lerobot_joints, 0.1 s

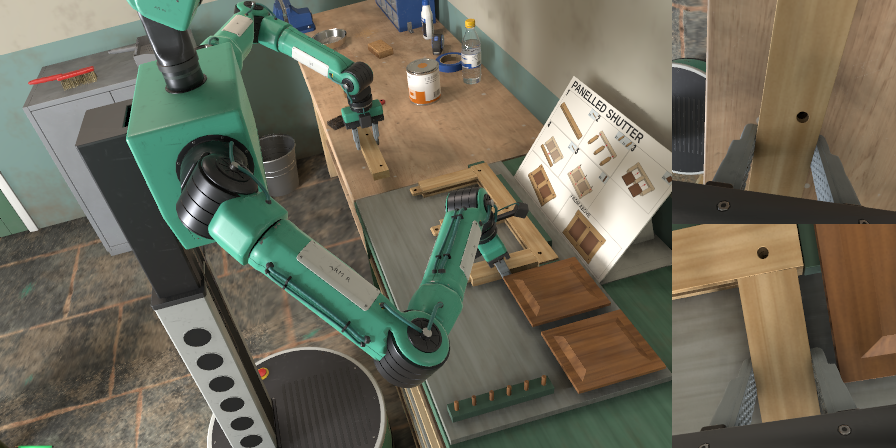R joints 48 40 -68 104 42 -80 59, 595 -190 914, 33 0 -94, 0 -100 0, 44. L joints 75 75 -101 121 -107 71 -41, 431 381 952, 0 0 -100, 100 0 0, 45. Torso joints 766. Base. Camera 217 -1058 1870, 4 77 -64, 97 -19 -18
{"right_j1.pos": 48.0, "right_j2.pos": 40.3, "right_j3.pos": -67.9, "right_j4.pos": 104.3, "right_j5.pos": 41.6, "right_j6.pos": -80.1, "right_j7.pos": 59.0, "right_grip.pos": 40, "left_j1.pos": 74.9, "left_j2.pos": 74.9, "left_j3.pos": -100.8, "left_j4.pos": 121.0, "left_j5.pos": -107.4, "left_j6.pos": 70.8, "left_j7.pos": -40.7, "left_grip.pos": 41, "t1.pos": 765.9, "forward.pos": 0.0, "left.pos": 0.0, "turn_left.pos": 0.0}

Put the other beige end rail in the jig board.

{"right_j1.pos": 48.1, "right_j2.pos": 40.0, "right_j3.pos": -67.8, "right_j4.pos": 103.3, "right_j5.pos": 41.7, "right_j6.pos": -79.5, "right_j7.pos": 58.5, "right_grip.pos": 31, "left_j1.pos": 75.0, "left_j2.pos": 74.7, "left_j3.pos": -100.7, "left_j4.pos": 120.8, "left_j5.pos": -107.3, "left_j6.pos": 71.0, "left_j7.pos": -40.7, "left_grip.pos": 31, "t1.pos": 765.9, "forward.pos": 0.0, "left.pos": 0.1, "turn_left.pos": 0.0}
